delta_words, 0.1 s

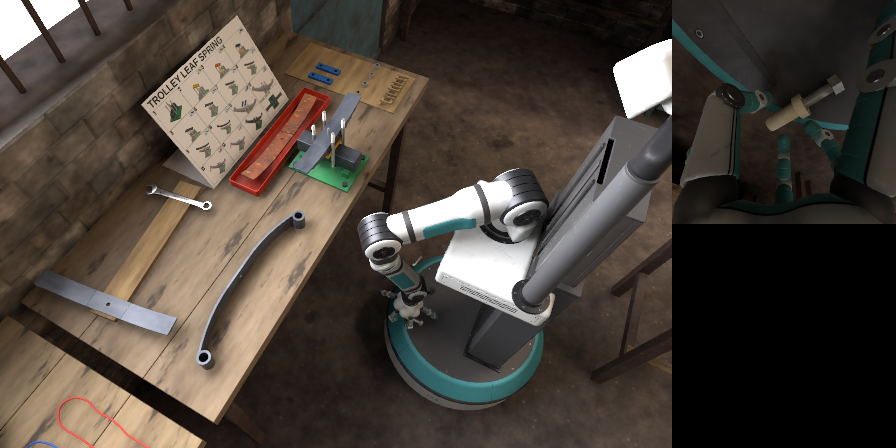R 251 1638 627, -3 100 1, -44 0 -90, 55, tips 0 -36 147, 113 -37 129, 21 28 147, -21 29 147, -113 -37 129. Base. Camera 1923, 0 85 53, 100 0 0

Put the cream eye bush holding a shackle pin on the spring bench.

R left 1 down 1 open 1i501500499m500500500r500500500l500500500 B500500500
